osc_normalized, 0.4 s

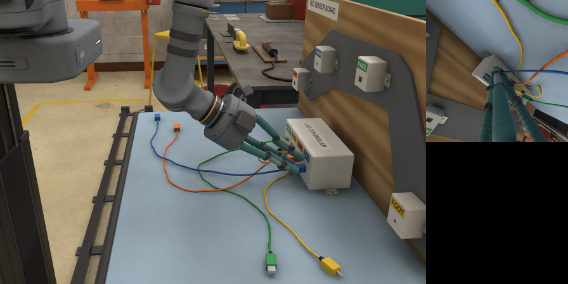R 589 -63 52, 82 7 -57, -57 -5 -82, 20. Base. Camera 414 -881 460, 1 91 -40, 100 -1 0

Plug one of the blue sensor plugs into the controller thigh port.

[0.000, 0.000, 0.000, 0.001, 0.005, -0.002, 0.46, 0.000, 0.000, 0.000]
